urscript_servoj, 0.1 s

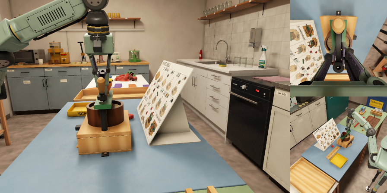R joints 68 117 -85 48 -59 113 87, 696 -348 230, 2 21 -98, -99 13 1, 15. Torso joints 596. Base. Camera 661 -1011 337, 25 94 -25, 96 -27 -1
servoj([1.1845, 2.0442, -1.4851, 0.8451, -1.0271, 1.9639, 1.5267])
rq_move(223)
set_torso([0.596])
set_base([0.000, 0.000, 0.0000])

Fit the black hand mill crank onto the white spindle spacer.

servoj([1.1859, 2.0781, -1.5043, 0.8898, -1.0726, 1.9425, 1.5273])
rq_move(254)
